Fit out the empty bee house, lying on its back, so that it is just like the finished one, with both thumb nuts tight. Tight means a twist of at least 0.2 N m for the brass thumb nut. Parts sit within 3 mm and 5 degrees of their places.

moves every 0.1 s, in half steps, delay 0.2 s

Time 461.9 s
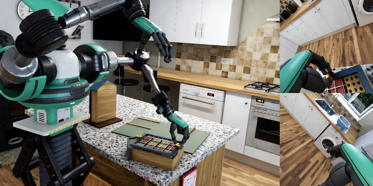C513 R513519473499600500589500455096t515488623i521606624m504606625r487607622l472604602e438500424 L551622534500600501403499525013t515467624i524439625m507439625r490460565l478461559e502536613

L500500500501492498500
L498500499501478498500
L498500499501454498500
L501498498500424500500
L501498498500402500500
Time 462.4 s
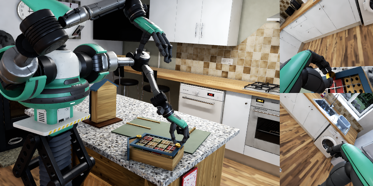C513 R513519473499600500589500455096t515488623i521606624m504606625r487607622l472604602e438500424 L551622535500600501400500508014t515467624i524439625m507439625r490460566l478461560e504537610

L501500498501394498500
L501500498501394498500
L500498500501394498500e531514415
L500498500500394500500
L500498500500394500500
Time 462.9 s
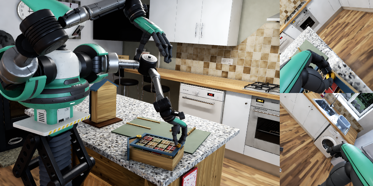C513 R513519473499600500589500455096t515488623i521606624m504606625r487607622l472604602e438500424 L552622535501600501434501425014t515468624i524439625m507439625r490460566l478461560e514540590

L498500499500396500500
L500498500500396500500e508512442
L500504500500424500500
L501510498501476498500
L499514502500530500500
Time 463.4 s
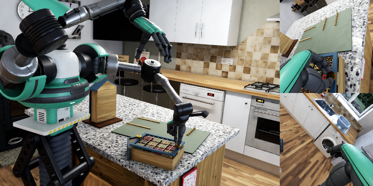C513 R513518473499600500589500455096t515488623i521606624m504606625r487607622l472604602e438500424 L552621534500600502517502402014t515468624i524439625m507439625r490460566l478461560e517544575

L500510500500572500500
L500508500499594502500m500499502
L502508501501602503500t499500500
L502510501501604503500m500497502
L501508498499604502500m500495503
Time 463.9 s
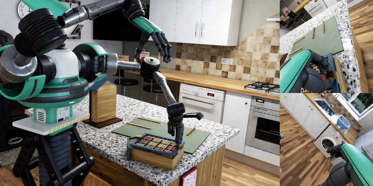C513 R513518473500600500589500455096t515488623i521606624m504606625r487607622l472604602e438500424 L551622535500600502461502408013t516468624i524439625m506442624r490460566l478461560e516541583

L500508500499604502500t499500500
L500510500500606500500m500494504
L498510499502606501500m501493504
L496510498501604503500m501492504
L497506501499590502500m501491504
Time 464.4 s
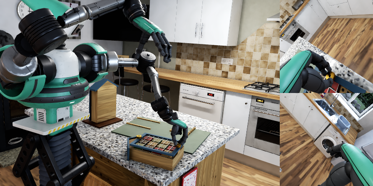C513 R513518473500600500589500455096t515488623i521606624m504606625r487607622l472604602e438500424 L552622535501600502403501476013t515468624i524439625m506442623r490460566l478461560e509537602

L497498501499564502500m501490505
L498494499500514500500m501490505e487512518
L499496497498450499500
L499500497498406499500m500499500
L502496496499390497500m500505497
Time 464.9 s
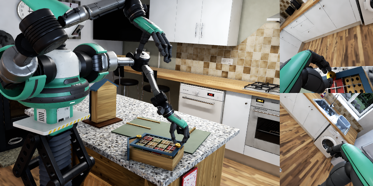C513 R513519473499600500589500455096t515488623i521606624m504606625r487607622l472604602e438500424 L551622535500600501400500504017t515468624i524439625m507433628r490460566l478461560e504538610

L499496497501386498500m499506497
L499498497501386498500e538512403
L499498497501388498500
L501496498501388498500
L500498500500388500500e514522431
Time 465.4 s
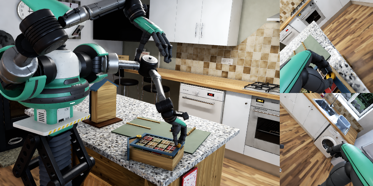C513 R513518473499600500589500455096t515488623i521606624m504606625r487607622l472604602e438500424 L552622534501600501445501416015t515468624i524439625m506438625r490460566l478461560e515542588

L500498500500388500500e511504432
L500502500501418498500
L500508500501472498500
L497516501500528500500e501494507
L500510500499572502500e500480522
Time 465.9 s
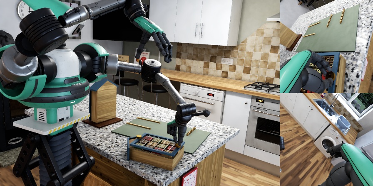C513 R513519473499600500589500455096t515488623i521606624m504606625r487607622l472604602e438500424 L552622535501600502518502402014t515468624i524439625m506439625r490460566l478461560e517544575

L500510500501596503500
L502508501501602503500m501498502
L502508501501604503500m501496503
L500508500499604502500t500499500
L500508500499604502500m501494504
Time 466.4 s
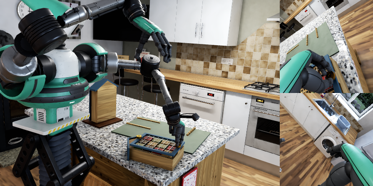C513 R513519473500600500589500455096t515488623i521606624m504606625r487607622l472604602e438500424 L552623535500600502444502417013t515468624i524439625m506442623r490460566l478461560e515538585

L500510500499604502500
L498510499501604503500m501493504
L496510498501604503500m501491504e455504587
L496506498499590502500m501491504e454512576
L496498500498566499500m501490505
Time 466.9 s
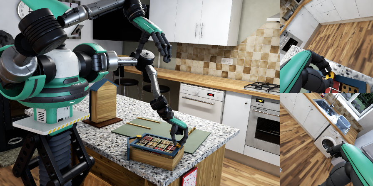C513 R513518473500600500589500455096t515488623i521606624m504606625r487607622l472604602e438500424 L552623535500600502400500494013t515468625i524439625m506442624r490460566l478461560e507535606

L498494499498538499500m501490505e474506534
L501498498500518500500
hold
Lm499504498
Lm499506497
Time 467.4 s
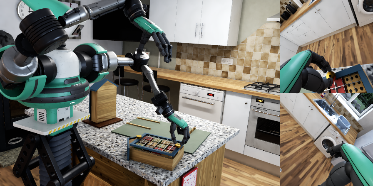C513 R513519473499600500589500455096t515488623i521606624m504606625r487607622l472604602e438500424 L552622534500600502403500526017t515467624i524439625m507432628r490460566l478461560e502537613

hold
L497498501
hold
Lm500501500
hold
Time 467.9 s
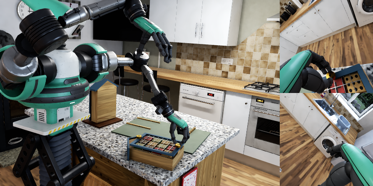C513 R513519473499600500589500455096t515488623i521606624m504606625r487607622l472604602e438500424 L551622535500600502403500526014t515467624i524439625m506438625r490460566l478461560e501537614

hold
L498498499500486500500
L500498500500466500500
L501500498500436500500
L501500498501410498500
L501498498501396498500
L501498498501392498500
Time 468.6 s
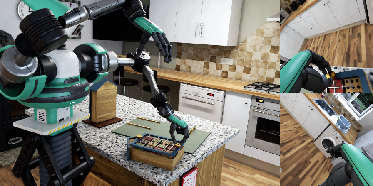C513 R513518473499600499589500455096t515488623i521606624m504606625r487607622l472604602e438500424 L551622535500600501400500493014t515467624i524439625m506439625r490460566l478461560e507538606

L500500500501392498500e535510415
L498500499501394498500
L500498500501394498500
L500498500500392500500
L500498500500394500500e509512440
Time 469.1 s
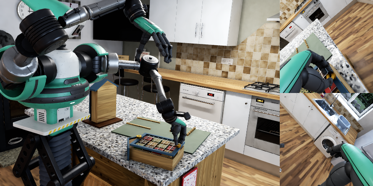C513 R513519473499600500589500455096t515488623i521606624m504606625r487607622l472604602e438500424 L551621534501600502450502414014t515467624i524439625m506439625r490460566l478461560e515543585

L500500500500404500500e508492448
L500506500
L500514500500502500500
L499512502500554500500
L500510500500586500500
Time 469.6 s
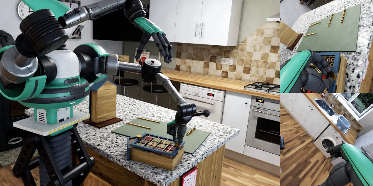C513 R513519473499600500589500455096t515488623i521606624m504606625r487607622l472604602e438500424 L552622535500600502519502402014t515467624i524439625m506439625r490460566l478461560e517543575

L500510500501600503500t500501500e495472542
L500510500501604503500m501498502e490480557
L500510500501604503500t499501500
L500510500499604502500m501497502
L499510497499604502500t498500500
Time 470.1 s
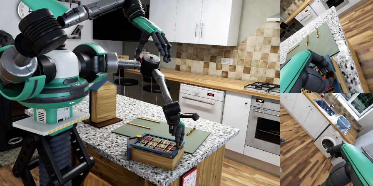C513 R513518473500600500589500455096t515488623i521606624m504606625r487607622l472604602e438500424 L551622535501600502444502417013t516468624i524439625m506440624r490460566l478461560e515538587

L496510498501604503500m500496503
L496512498501604503500m500496503
L496510498501600503500m500496503e453510582
L496502498499578502500m501495503
L496494500499544502500
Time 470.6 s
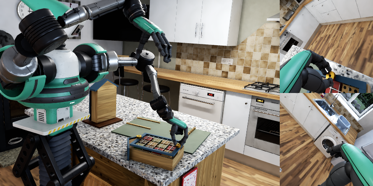C513 R513518473500600500589500455096t515488623i521606624m504606625r487607622l472604602e438500424 L552622535501600502400501493013t515468624i524439625m506441624r490460566l478461560e506536608

L496494498500480500500m501494503
L499496497498424499500t501500500m500496502
L500498496499394497500m499502499
L500498496501388498500
L499498497501386498500m500503498
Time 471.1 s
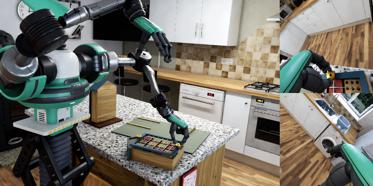C513 R513519473499600500589500455096t515488623i521606624m504606625r487607622l472604602e438500424 L552622535500600501401500484016t514468624i524439625m507435627r490460566l478461560e509537603

L498498499501386498500
L498498499501386498500
L498498499501388498500
L500498500501388498500e510514438
L500500500500396500500e508492442
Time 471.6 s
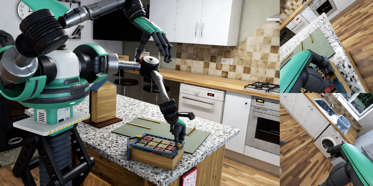C513 R513519473499600499589500455096t515488623i521606624m504606625r487607622l472604602e438500424 L551621535500600501464501407014t515468624i524439625m506438625r490460566l478461560e516544582

L501506498500444500500
L500512500500502500500
L498514504500554500500
L499508502500586500500e498476530
L500508500501600503500m500498502
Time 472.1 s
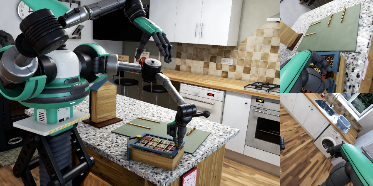C513 R513519473499600500589500455096t515488623i521606624m504606625r487607622l472604602e438500424 L551623534500600502511502401014t515468624i524439625m506440624r490460566l478461560e517542576

L500508500501602503500m500497503
L500508500501602503500t499500500m500496503
L500508500501604503500
L500510500499604502500m501494503
L498510499499604502500m501494504
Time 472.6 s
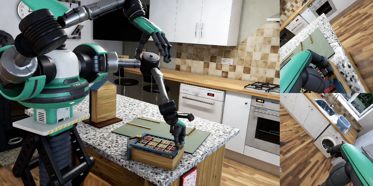C513 R513519473500600500589500455096t515488623i521606624m504606625r487607622l472604602e438500424 L551623535500600502430502428013t516468624i524439625m506442624r490460566l478461560e514535590

L496510498501604503500m501493504e456514590
L496508498501600503500m501492504e452520584
L496502498499578502500m501492504e459510567
L496494498497552501500m501492505
L498494499498526499500m501492504
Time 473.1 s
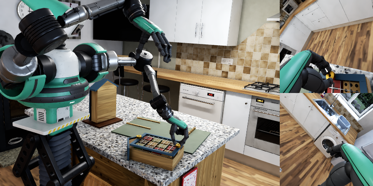C513 R513518474500600500589500455096t515488623i521606624m504606625r487607622l472604602e438500424 L552623535500600502400500509013t515468624i524439625m506441624r490460566l478461560e504536610

hold
Lm500498500
L498498499500502500500m499504498
Lm499505497
hold
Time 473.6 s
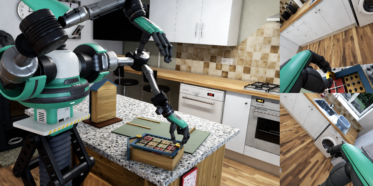C513 R513519473499600500589500455096t515488623i521606624m504606625r487607622l472604602e438500424 L551622534501600502403500525017t515468624i524439625m507434628r490460566l478461560e502536613

L500500500500498500500m500502499
L501500498501486498500
L501500498502468496500
L498500499499438497500
L498500499498410499500
